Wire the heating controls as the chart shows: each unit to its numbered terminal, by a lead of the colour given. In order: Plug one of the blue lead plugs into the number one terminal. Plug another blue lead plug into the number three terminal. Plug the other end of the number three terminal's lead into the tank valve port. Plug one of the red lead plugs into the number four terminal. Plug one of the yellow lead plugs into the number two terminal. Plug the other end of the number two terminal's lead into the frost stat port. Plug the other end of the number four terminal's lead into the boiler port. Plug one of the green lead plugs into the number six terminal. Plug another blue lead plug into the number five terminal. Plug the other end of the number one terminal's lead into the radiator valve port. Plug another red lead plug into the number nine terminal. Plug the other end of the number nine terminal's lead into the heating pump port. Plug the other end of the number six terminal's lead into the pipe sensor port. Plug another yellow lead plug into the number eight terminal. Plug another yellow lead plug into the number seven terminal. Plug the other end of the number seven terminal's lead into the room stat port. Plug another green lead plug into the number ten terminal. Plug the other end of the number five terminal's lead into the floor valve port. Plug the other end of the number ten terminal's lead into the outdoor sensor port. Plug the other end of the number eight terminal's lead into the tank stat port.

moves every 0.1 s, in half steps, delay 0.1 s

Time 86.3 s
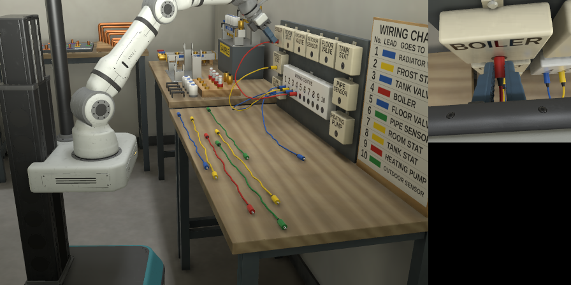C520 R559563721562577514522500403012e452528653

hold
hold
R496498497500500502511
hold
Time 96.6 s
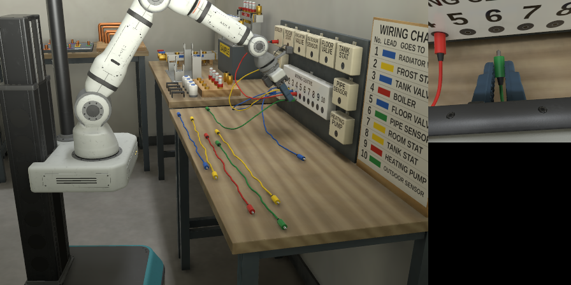C520 R567604646556582512522500402012e452517621

R529500507
R523498506
R521500505500500498500
R519502505501500496500
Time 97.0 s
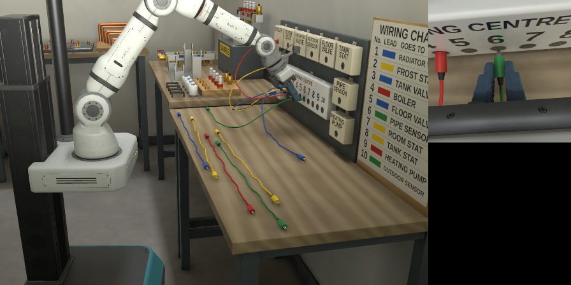C520 R573604648556582513522500403012e457520622

R521502505
R523502506
R525504506501500494500
hold
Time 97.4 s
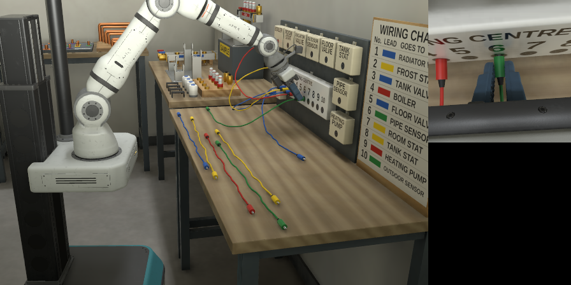C520 R575604648556582513522500403012e459521622

hold
R508502503502500498500
R498500500500500502500
R496498499
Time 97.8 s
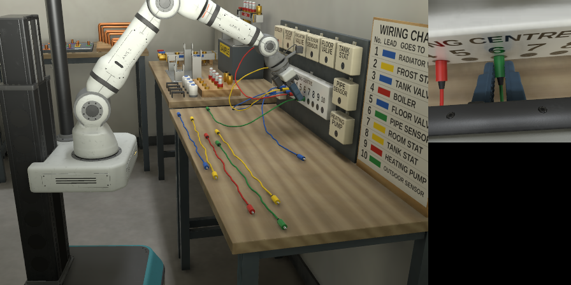C520 R575604648556582513522500403012e459521622

hold
hold
R496500499500500500511
hold
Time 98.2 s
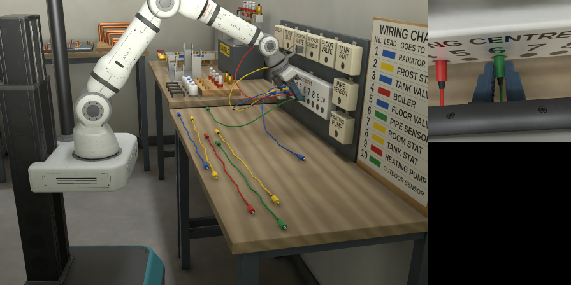C520 R575604648556582512522500403012e458521622

hold
hold
R490486498
R475464494
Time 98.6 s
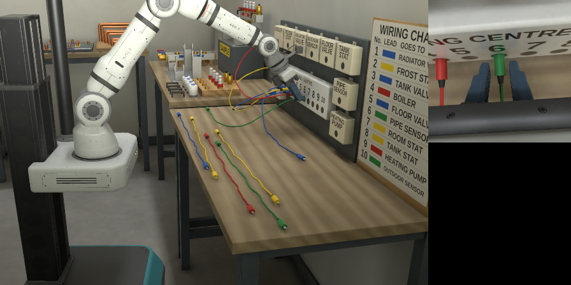C520 R575604648556582512522500403023e458521622

R451446492500492500500
R429444489500480502500
R412454490500470502500
R403468497500464500500
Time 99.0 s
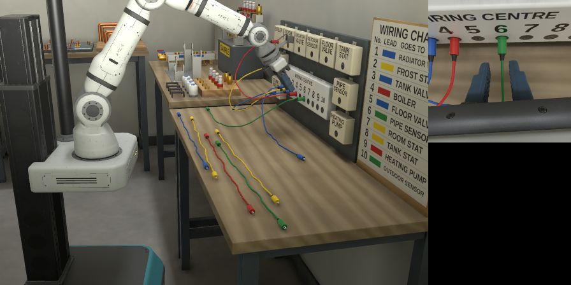C520 R564594646554582517531500405023e449514619

R400484506500462500500
R399494512500462500500
R398502520502462502500
R397508526500462502500
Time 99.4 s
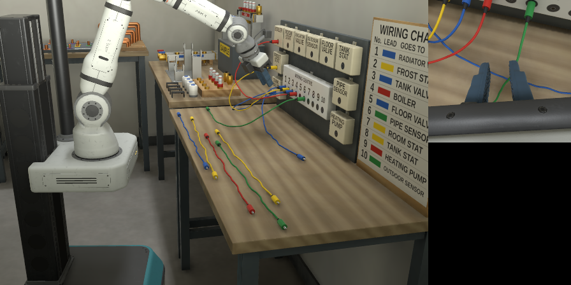C520 R544591648548582531554499416023e433507615

R400514533500462502500
R403518537500462500500
R404520541500462500500
R406524544500460502500
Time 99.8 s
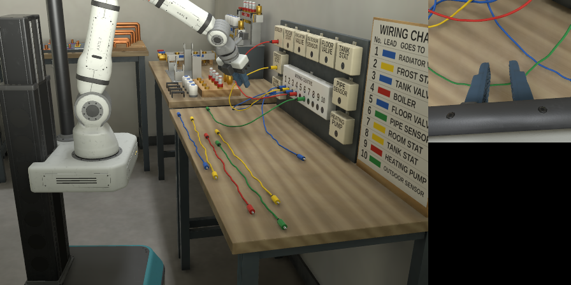C520 R523594655539582542574499433023e421504613

R409526548500460502500
R413528549502462502500
R413530551502462500500
R415532553500462500500
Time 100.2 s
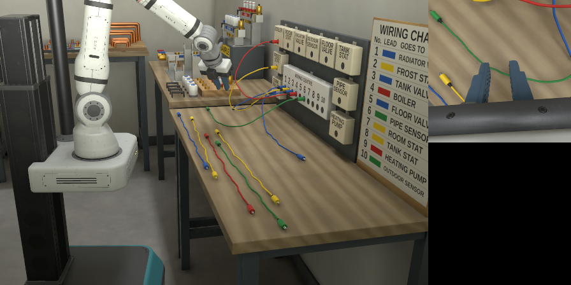C520 R505599665526582551590500456023e414503613

R416534555500462500500
R418536556500462502500
R420540554500462502500
R422542554500462502500
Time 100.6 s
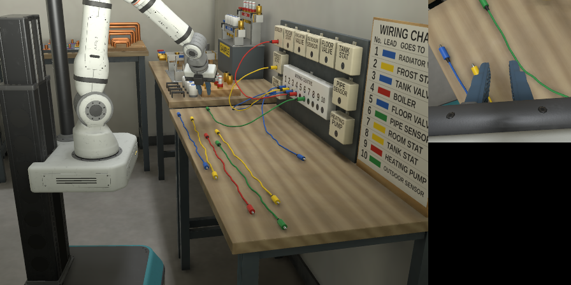C520 R488606676511582556598499481023e413502614

R423544552502462500500
R421546550502462500500
R424546545500466500500
R429544537500472502500
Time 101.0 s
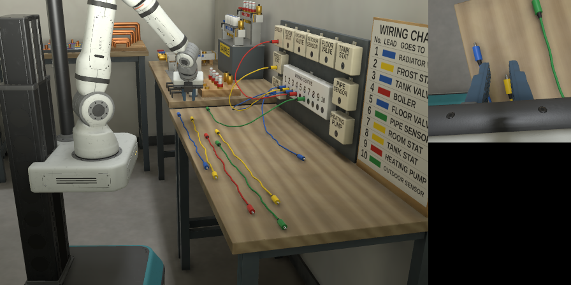C520 R472616687496582557600499508023e416503618

R448532524500482500500
R474516510
R494502501502498500500
hold
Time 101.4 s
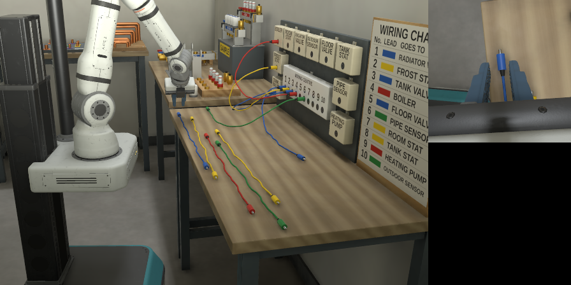C520 R463621691490582556598499518023e419504622

hold
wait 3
R502500502
hold
hold
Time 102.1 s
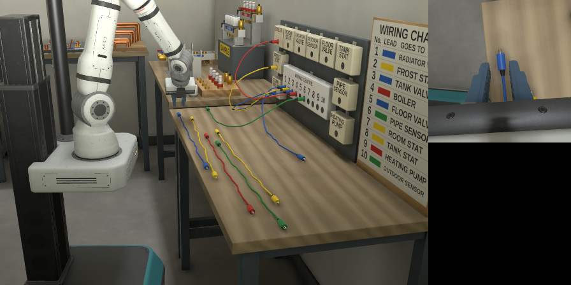C520 R464621691490582557598500518023e419504622

hold
R498520510500496500500
R497540518498494500500
R499544518
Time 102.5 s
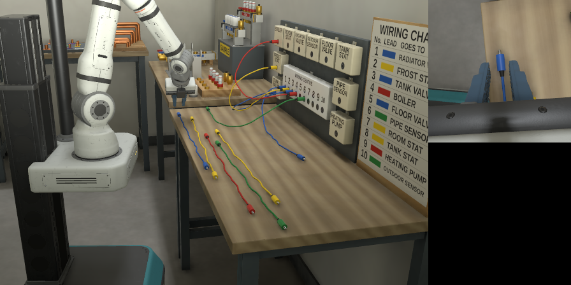C520 R464622692489582557598500519023e420505623

R498534510500498500500
R499528504
R500528502
hold
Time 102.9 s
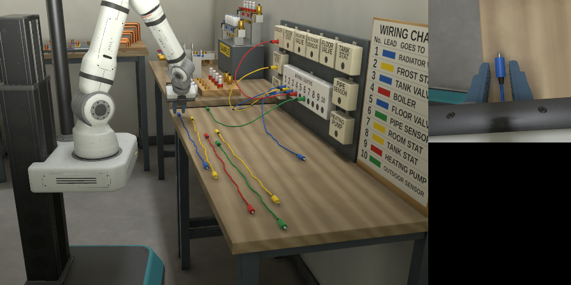C520 R463630695488582556598500521023e427507629

R498506498
hold
R500500500500500500477
hold
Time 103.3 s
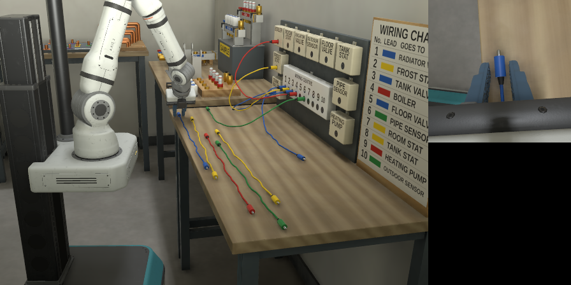C520 R463633695488582556598500521023e428508630

hold
hold
hold
hold
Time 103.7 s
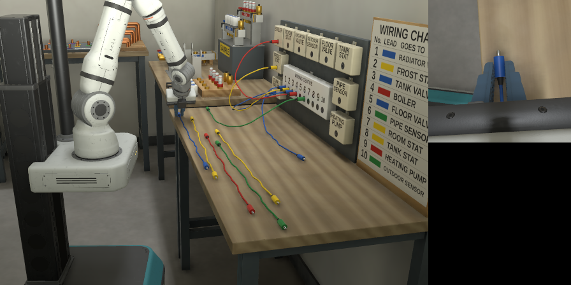C520 R463632695488582556598500521012e428508630

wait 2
R502470498
R507440497500504500500
R519416485500514500500
R535416471500526500500
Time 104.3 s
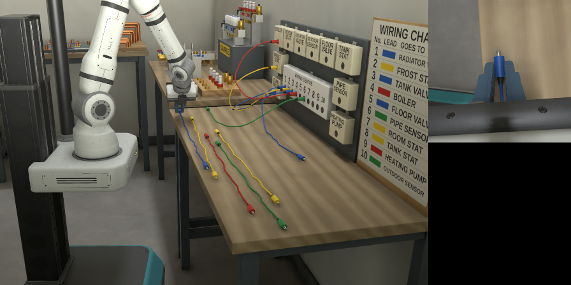C520 R464627694488582556598500521012e424506627

R552424456500534500500
R561434449500538500500
R570444444500538500500
R576452443500538500500
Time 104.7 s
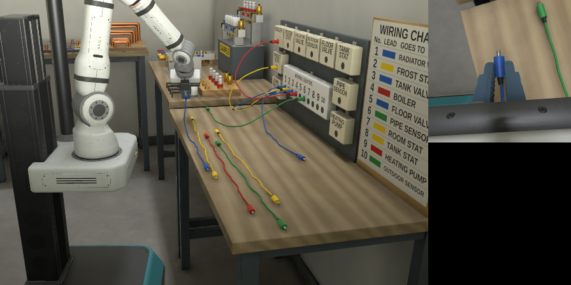C520 R473611686500582557600500499012e413503616

R578458442500538500500
R580462442498540500500
R582464442498540498500
R586468445500540498500
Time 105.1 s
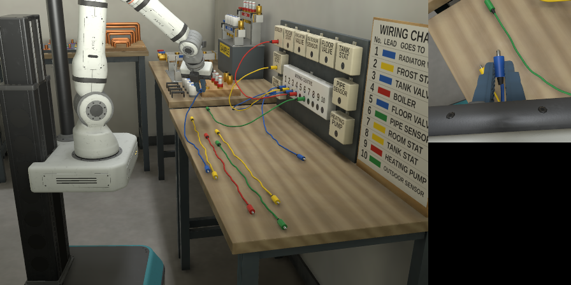C520 R489602674515582555596501472011e409502612

R588472445500538500500
R590474445500538500500
R593476450498538500500
R595482452498540498500
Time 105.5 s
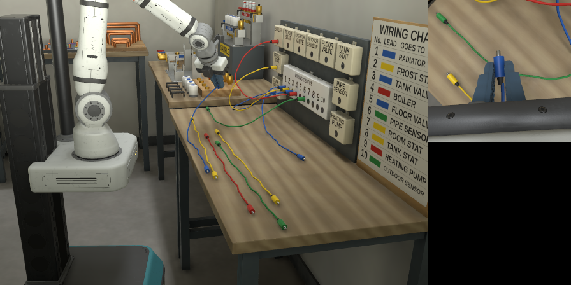C520 R506596663530582549585501448011e411502612

R598486457498540498500
R597490461500538498500
R602494468500538500500
R603502474500538500500
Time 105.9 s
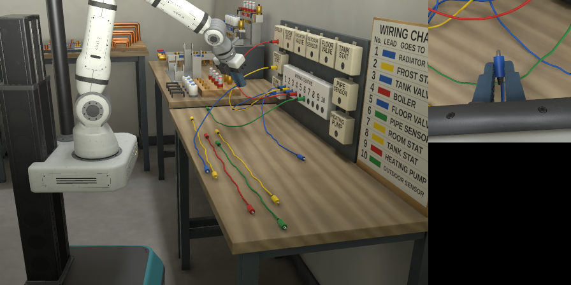C520 R526593654542582539568500426011e420503613

R603512486500540498500
R600520496500540498500
R595532511500538498500
R590538522500536500500
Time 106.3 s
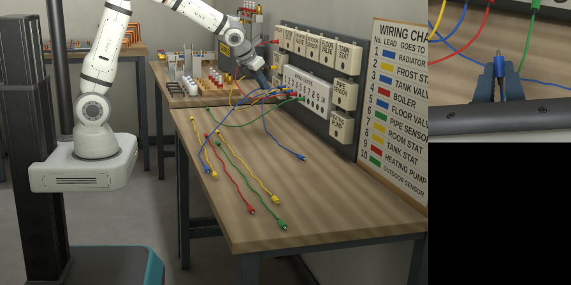C520 R547595650551582526545500411011e434508616

R578542531500532500500
R564540530498524498500
R537526520498514498500
hold
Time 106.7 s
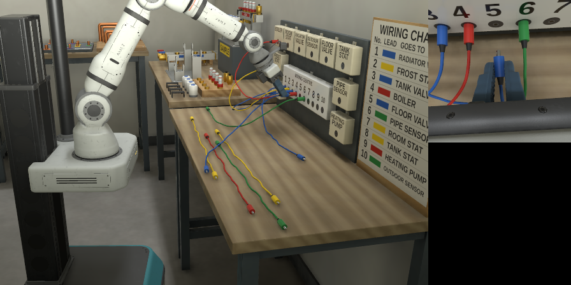C520 R563603654555582514524500403011e450515623

hold
hold
hold
hold
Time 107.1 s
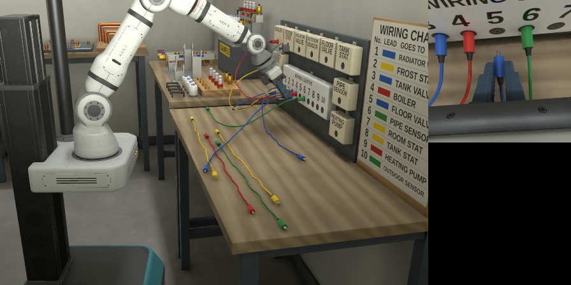C520 R565604656556582512522499402011e451517624

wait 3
R510498502
R521498505500500502500
R529500507
R529500507
R523500506
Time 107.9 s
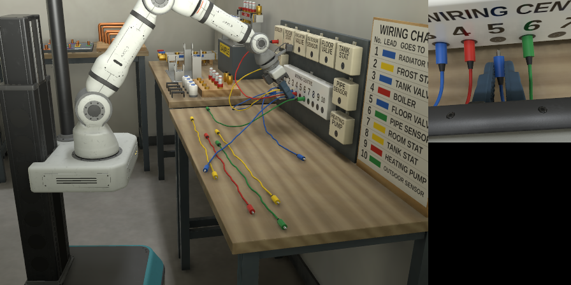C520 R568604656555582512522499402011e454519625

R521500505502500498500
R519502505
R519502505501500496500
R521502505
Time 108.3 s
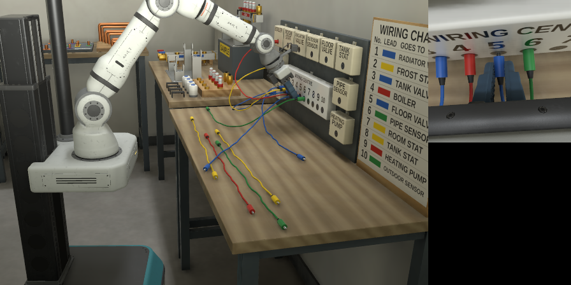C520 R572604657555582513522500402011e457521626

R523504506501500494500
hold
hold
R506502501500500498500
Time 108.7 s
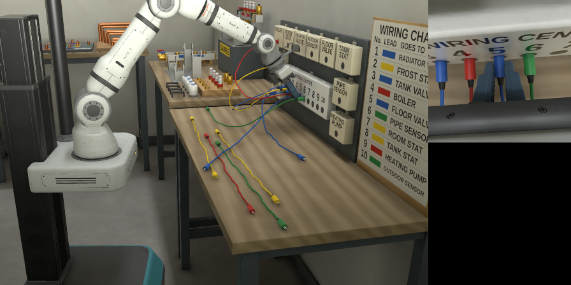C520 R573604657556582512522500402011e458522626

R496498499500500502500
R494498499
hold
hold
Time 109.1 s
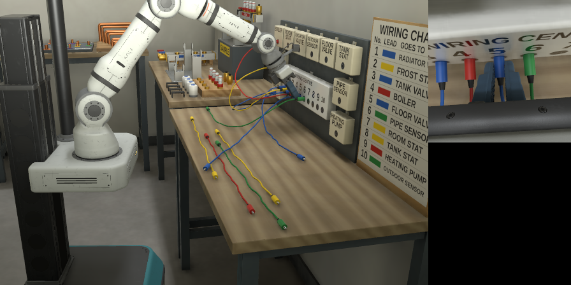C520 R573604657555582512522500402011e458521626

R494498499500500502511
hold
hold
hold
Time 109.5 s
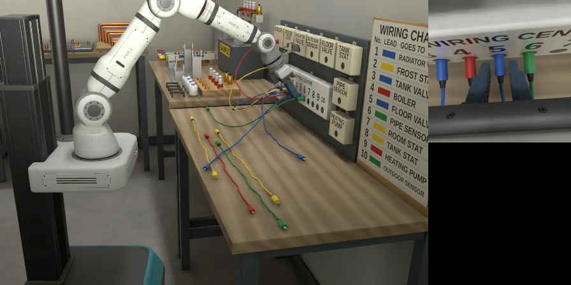C520 R573603657555583512522500402022e458521626

R490488496
R473464492500502500500
R455448477500510498500
R443450461500522498500
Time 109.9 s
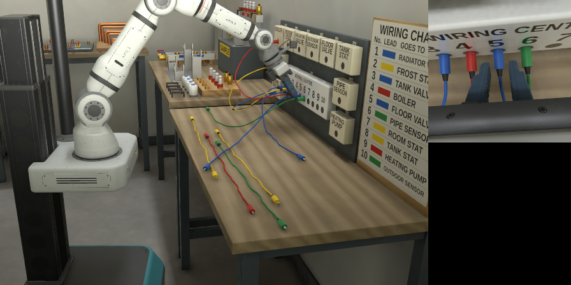C520 R569599656555583511521500402022e455519625

R442466444500534498500
R448480433500538498500
R457494424500540498500
R467502418498540498500
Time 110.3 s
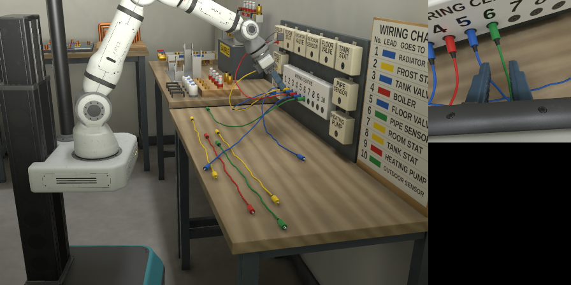C520 R558593644558582499498500400022e443512621

R475510415498540498500
R481516414499540496500
R492522414499540496500
R497526415498540498500
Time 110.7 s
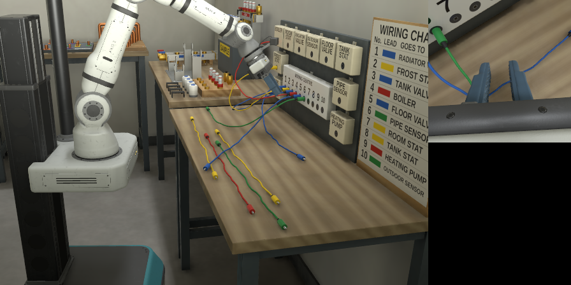C520 R553595627557580482470500405022e438509618

R505530416498540498500
R511532419498540498500
R517534422498538498500
R522538425498538498500
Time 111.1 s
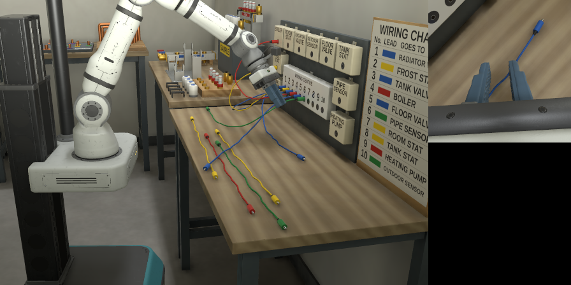C520 R555602610551579466445500417022e443511616

R526540425496540497500
R527542431496540497500
R529544434496540497500
R528546436498538498500
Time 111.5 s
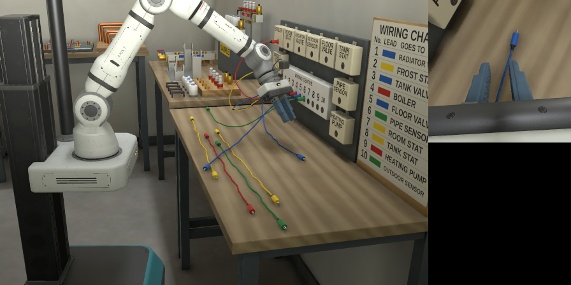C520 R560610595541578452424500435022e454517615

R524548437498536498500
R518548440498530500500
R512538453498520500500
R506520477498510500500
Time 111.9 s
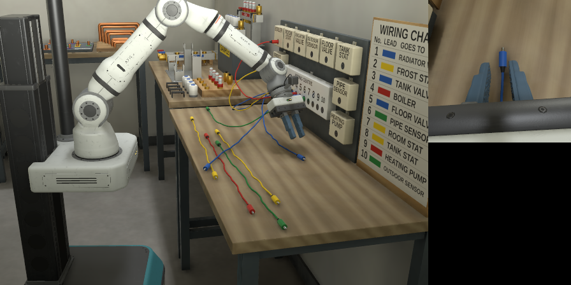C520 R564620583529577443411500455022e466526613

hold
R498496502
hold
hold
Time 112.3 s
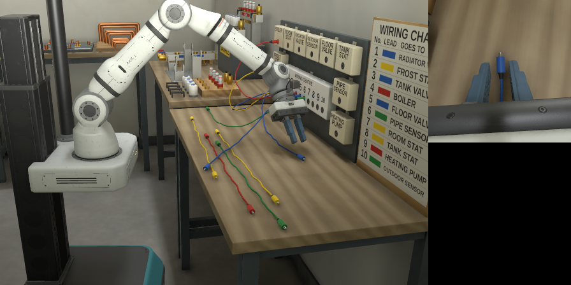C520 R565621581528577442410500457022e469528612

R506520489500502500500
R509540479500504500500
R509546479500504500500
R506534491500504500500
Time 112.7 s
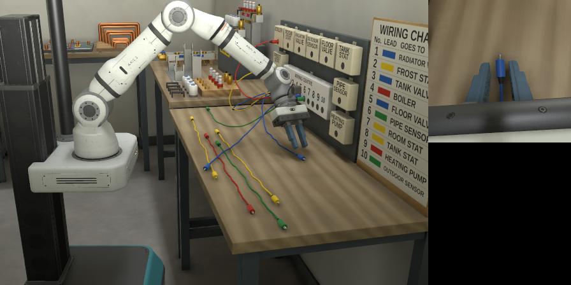C520 R566626578526577441409500459022e471531611

R502528498
R500528500
R498518500
hold
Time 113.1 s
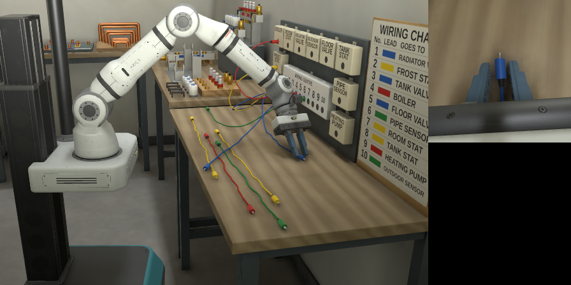C520 R566632578526577441408500460022e475534611

R500500500
R500498500500500500477
hold
hold
R500500500
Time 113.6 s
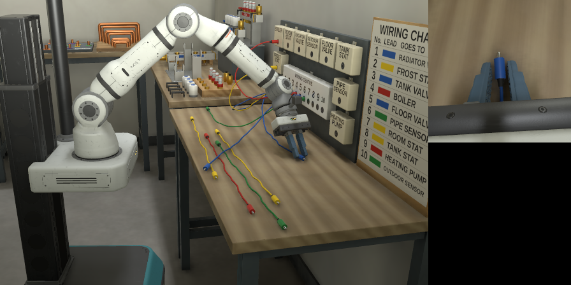C520 R566632578526577441408500460014e475534611

hold
hold
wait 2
R498468502500498500500
R493436507500494500500
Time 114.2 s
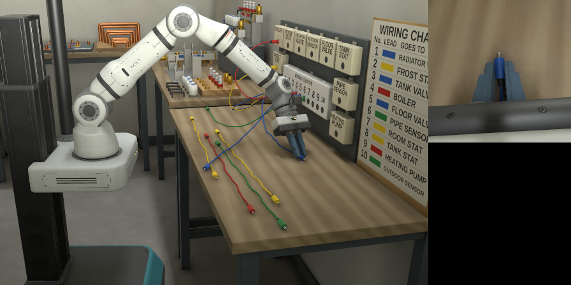C520 R566632578526577441408500460011e475534611

R480410523500484498500
R469406540500472500500
R463406553500464500500
R462410561502460500500
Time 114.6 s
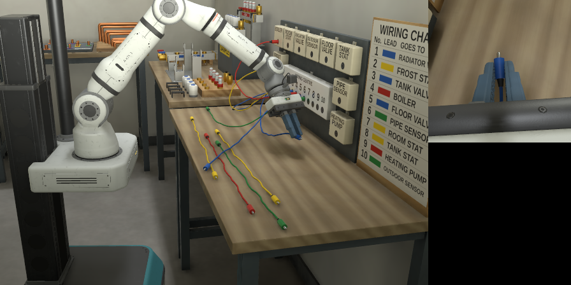C520 R562614583534576445415500447011e464524612

R465416569502460500500
R466418576500460500500
R469420580500460500500
R472424585500460502500
